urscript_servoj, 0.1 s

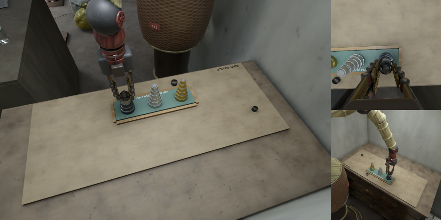R joints -12 29 40 82 0 28 -35, 593 121 120, 0 0 -100, 73 -68 0, 33. Torso joints 415. Camera 887 446 635, -50 -27 -83, -51 86 3
servoj([-0.2087, 0.5035, 0.7010, 1.4335, 0.0061, 0.4923, -0.6158])
rq_move(191)
set_torso([0.415])

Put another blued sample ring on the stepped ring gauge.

servoj([-0.2081, 0.5115, 0.7039, 1.4281, 0.0062, 0.4846, -0.6166])
rq_move(208)
